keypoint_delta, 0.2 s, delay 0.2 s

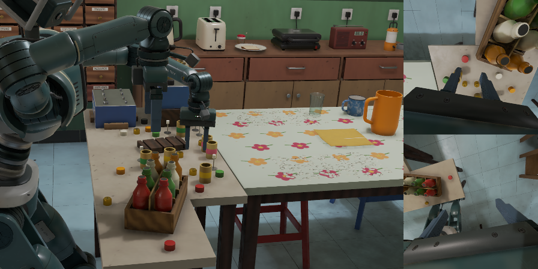R -89 410 1193, 0 100 0, 20 0 -98, 110. L 15 672 1695, -1 100 0, -100 -1 0, 44. Base. Camera 838, 2 35 94, 100 -5 0

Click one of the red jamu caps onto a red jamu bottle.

R500500500 L520583513502500509501499493 B500500500
